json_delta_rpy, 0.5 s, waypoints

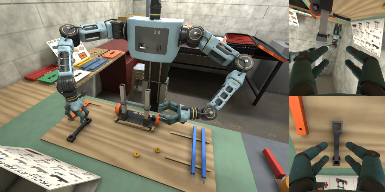R 510 -285 94, -1 0 -100, -2 100 0, 39, tips 19 -28 131, 19 28 131, -19 27 131, -19 -28 131. L 410 155 186, 22 -97 -7, 95 23 -21, 39, tips 18 28 131, 19 -28 131, -19 -28 131, -19 28 131. Base. Camera 927 222 652, -78 -24 -58, -31 95 3

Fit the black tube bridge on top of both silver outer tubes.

{"right": {"position": {"x": -0.7, "y": -0.3, "z": -25.6}, "rotation": {"roll": 0.4, "pitch": -0.4, "yaw": -1.4}, "index": {"index_x": 0.0, "index_y": 0.1, "index_z": -0.1}, "middle": {"middle_x": 0.0, "middle_y": 0.1, "middle_z": -0.1}, "ring": {"ring_x": 0.0, "ring_y": -0.1, "ring_z": -0.1}}, "left": {"position": {"x": -0.2, "y": 0.1, "z": 0.1}, "rotation": {"roll": -0.1, "pitch": 0.0, "yaw": 0.0}, "index": {"index_x": 0.0, "index_y": -0.2, "index_z": 0.0}, "middle": {"middle_x": 0.0, "middle_y": -0.6, "middle_z": 0.0}, "ring": {"ring_x": 0.0, "ring_y": 0.2, "ring_z": 0.0}}}
